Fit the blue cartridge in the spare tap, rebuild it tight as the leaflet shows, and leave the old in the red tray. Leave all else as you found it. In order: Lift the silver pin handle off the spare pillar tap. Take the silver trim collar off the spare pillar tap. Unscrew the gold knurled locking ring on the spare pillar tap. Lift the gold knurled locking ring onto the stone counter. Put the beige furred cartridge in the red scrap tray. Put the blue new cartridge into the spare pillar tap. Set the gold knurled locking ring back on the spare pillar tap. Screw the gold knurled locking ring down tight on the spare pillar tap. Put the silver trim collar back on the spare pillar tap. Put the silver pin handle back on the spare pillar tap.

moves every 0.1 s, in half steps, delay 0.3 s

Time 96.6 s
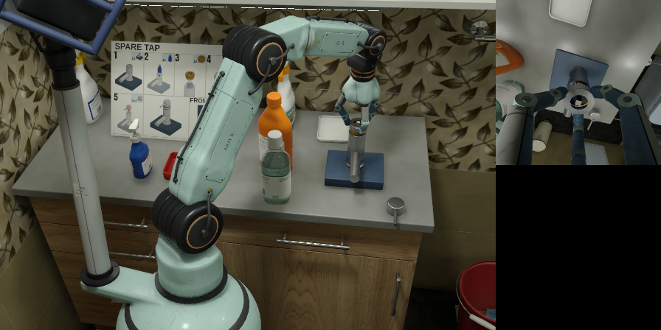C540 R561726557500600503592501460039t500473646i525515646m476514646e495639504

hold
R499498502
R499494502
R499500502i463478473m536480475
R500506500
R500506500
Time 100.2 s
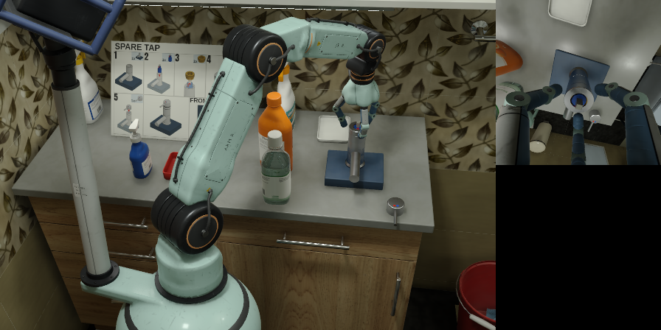C540 R561728557500600503592501460058t500463646i532519646m468518646e495640504

R500478500
R500468500
R500466500
R501474496500496500500
R506486492498488499500
R511500483498476499500t500502500i496498499m503498500
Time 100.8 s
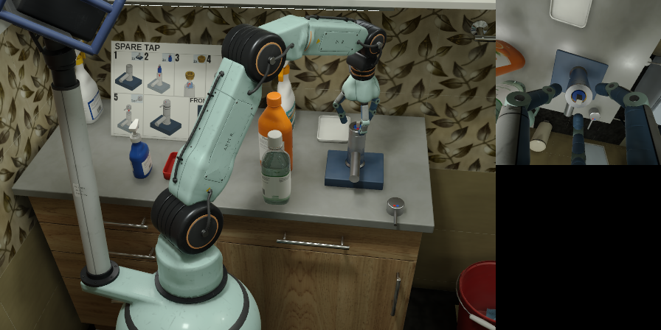C540 R561723557500600503592501460059t500463646i533519647m467519647e494639504

R520508472500458500500t500506499i492495498m508496498
R528514458498440499500t500501500i499500500m501500500
R536522449498424499500t500498500
R536528449500414497500i504502501
R534534451500410497500
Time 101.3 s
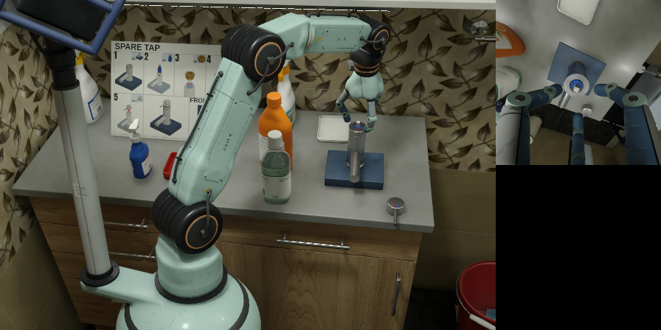C540 R563721554500600503598501478053t500465646i529517646m470517646e495638502

R527536453497410498500
R524540458497408498500
R520540459498410499500
R520538459500410497500
R518540458500408497500
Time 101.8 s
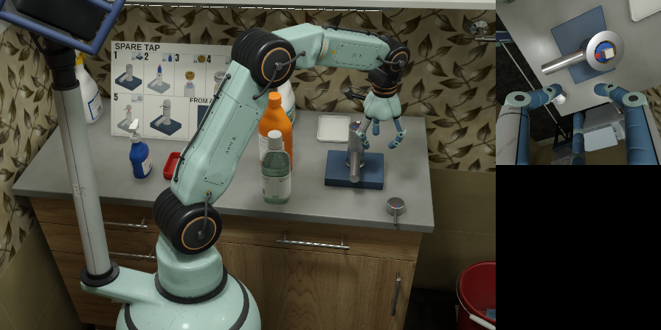C540 R572729540500600501584499555057t500463646i531518647m469518646e499640499

R517540460498410499500
R516540461498412499500
R516542461498410499500
R514544460498410499500
R514544460498412499500
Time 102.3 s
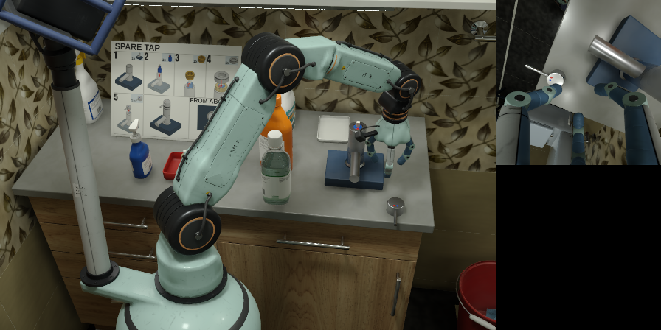C540 R577740528500600501512499599057t500463646i531518647m469518646e504642497

R512544466500424497500
R509542476500444500500
R504528488500466500500
R502514494
hold
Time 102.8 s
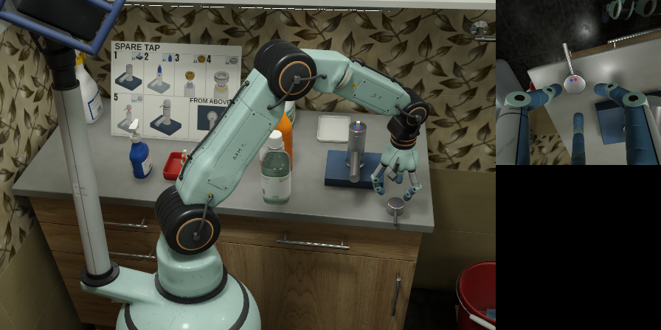C540 R581752518500600500436500577057t500463646i531518647m469518646e510645495

R500498500498500499500
hold
hold
R500514500
R500528500
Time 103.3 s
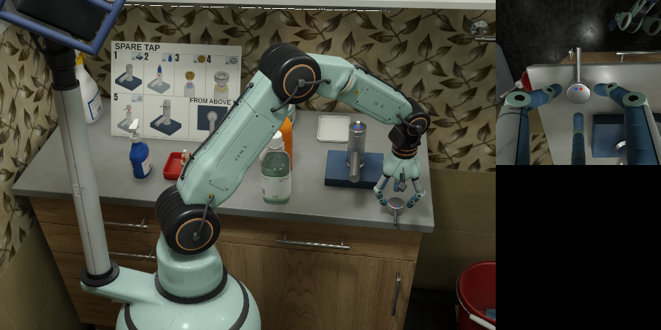C540 R581756516500600500425500567057t500463646i531518647m469518646e511646495

R500536500
R499534502500498500500t500505500i494497500m505497500
R499522502t500511500i489494500m510494500
R500508500t500511500i489494500m510494500
Rt500511500i490494500m510494500
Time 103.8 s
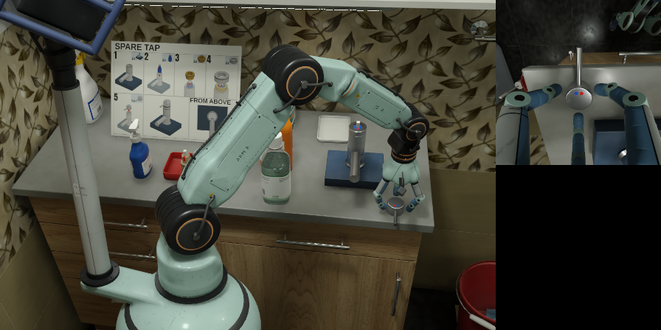C540 R581761516500600500425500567057t500463646i531518647m469518646e513648496

Rt500505498i492495496m507496497
R500502500t500516492i477486486m522487487
Rt500527485i465479475m534480476
R500498500t500530483i463479472m537479473
R499482502t500530484i464479474m536480475
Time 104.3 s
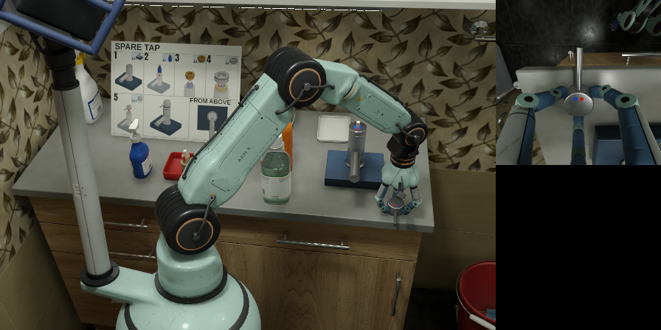C540 R581763516500600500425500566040t500472647i524514648m476514648e514649496

R498464503
R490442515503500500500
R483426530m536479474
R477416545503498500500
R473416556
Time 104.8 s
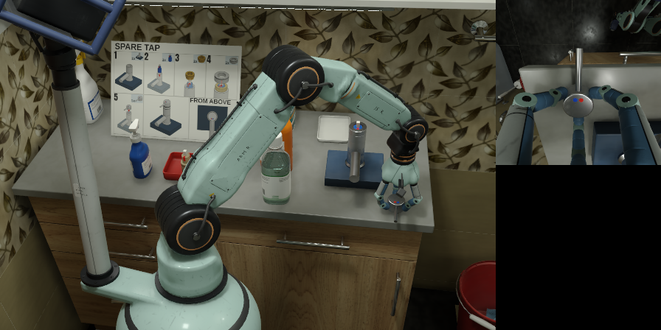C540 R581760517500600500425500566037t500473646i523513646m477514646e513648496

R470418560503500500500
R468420562504500501500
R467424563504498501500
R466428565506498499500
R463438568507498501500
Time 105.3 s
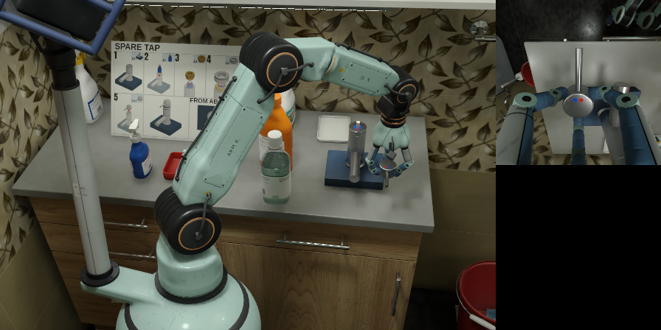C540 R575738529501600502424499566037t500473646i523513646m477514646e501639496

R465452567507498501500
R470470560
R474488548504500501500
R481498536
R487502526503498500500
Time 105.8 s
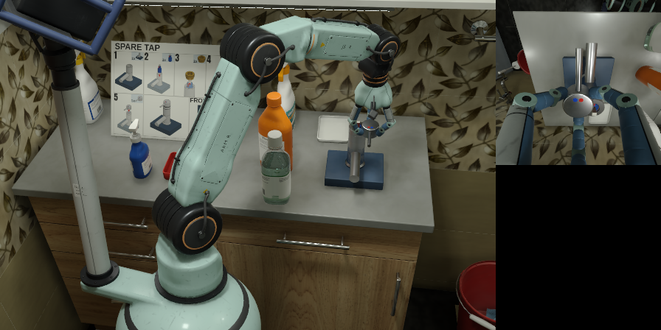C540 R565720548502600507423497564037t500473646i523513646m477514646e493636498

hold
R498500503
hold
hold
hold
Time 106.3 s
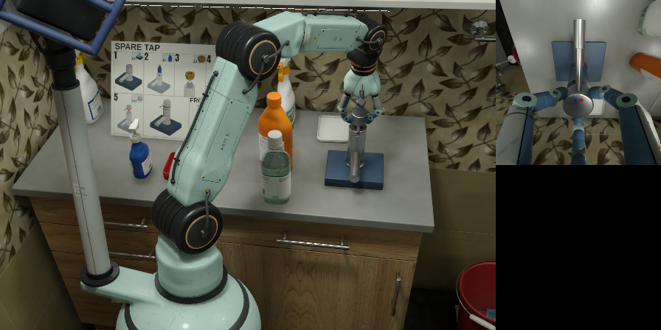C540 R561719557502600510423495563037t500473646i523513646m477514646e492636501

R500502500494500501500
R500506503489500501500
R501510506487498500500
R499512504487498500500
R499518502
R500526500
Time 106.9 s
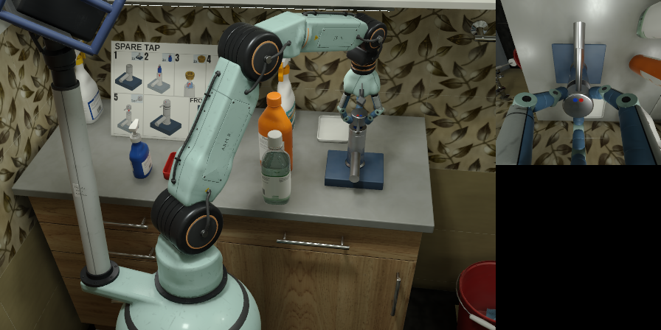C540 R561720557501600504423498563037t500473646i523513646m477514646e493637502

R500526500
R500524500
R500526500
R500522500
R500514500
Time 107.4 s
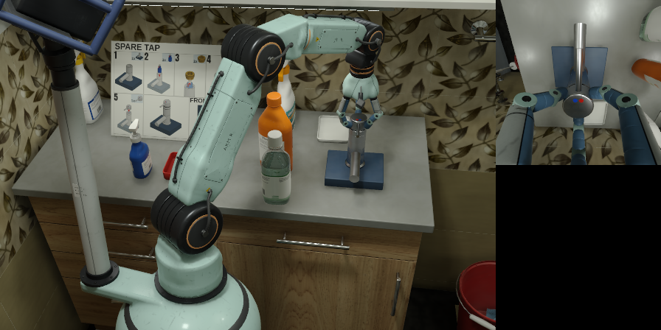C540 R561724557502600501422501563037t500473645i523513646m477514646e494639505

R500506500
R500498500
R500494500
R500492500
hold
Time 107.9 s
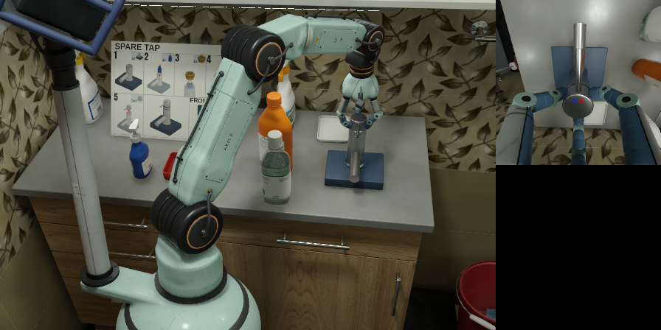C540 R561724557501600500422501563037t500473645i522513646m477514646e494639505

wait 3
Rt500515494i480488490m520488490
Rt500500499i499500500m501500500
Rt500498500i501501500m498501500
Rt500497500i503502500m497502500
Rt500492500i508505499m492504499
Rt500490501i509505500m492504500
Rt500494501i506503500m494503500
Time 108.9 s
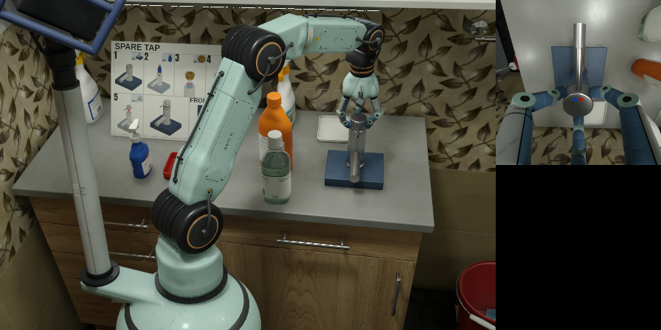C540 R561723558501600500422501563042t500471646i525514647m475515647e494639504

hold
hold
hold
R501498498503500500500
R504490495506502499500
R506482492508502499500
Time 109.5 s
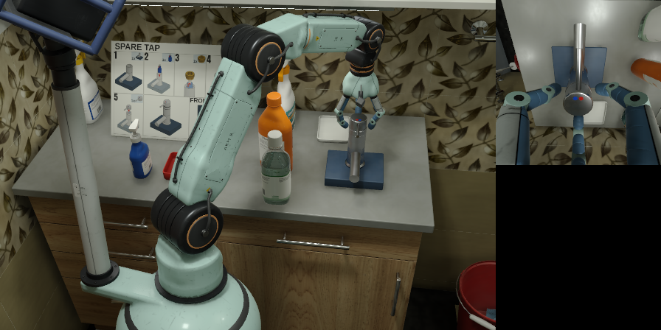C540 R561723558501600500422501563060t500462647i533519646m467519646e494639504

R509478489511502499500
R508480481511504499500
R508480471508502499500
R511486458
R513494439499500502500
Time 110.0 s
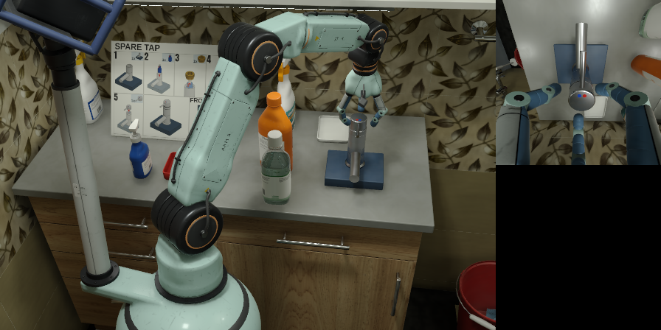C540 R562719556502600507423497564060t500462647i533519646m467519646e493637501

R514504424496500502500
R515518420492498501500
R517532418489496501500
R517542421490498503500
R514542432490498503500
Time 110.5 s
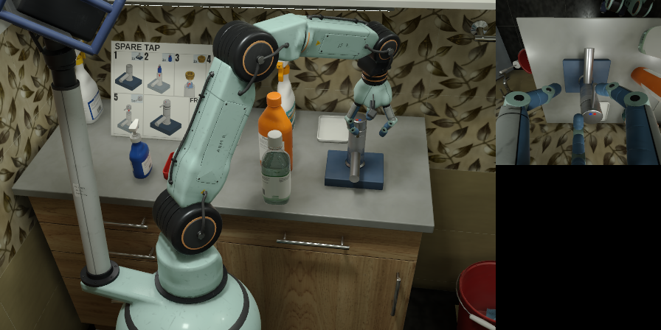C540 R565717540502600509424496564060t500462647i533519646m467519646e491633495

R510532449492498501500
R507520469
hold
hold
hold
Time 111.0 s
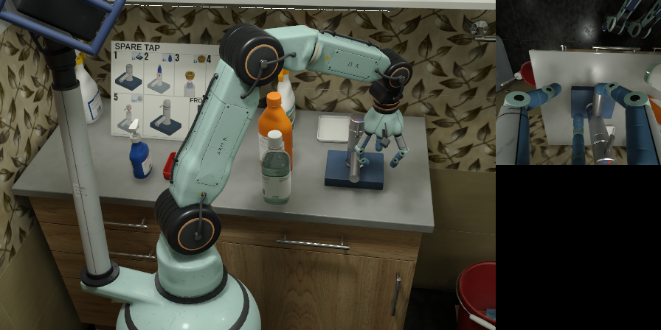C540 R569727522500600501422499563060t500462647i533519646m467519646e493633491

hold
hold
hold
hold
hold
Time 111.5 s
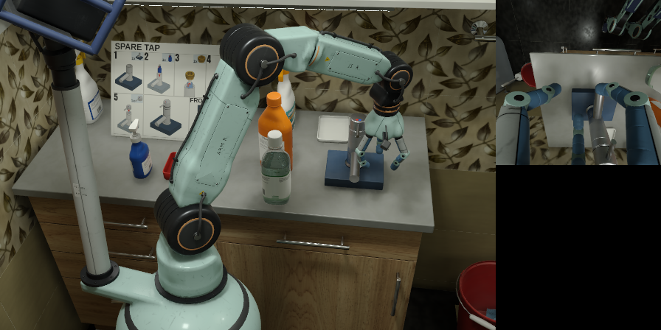C540 R569728521500600501422500563060t500462647i533519646m467519646e493633491

R501500498
hold
R500500500
hold
hold
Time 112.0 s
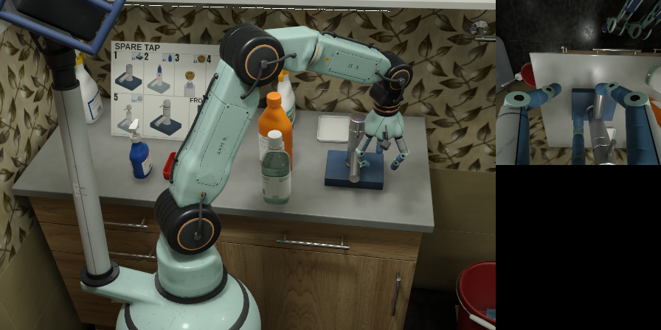C540 R569727521500600501422500563060t500462647i533519646m467519646e493633491

done
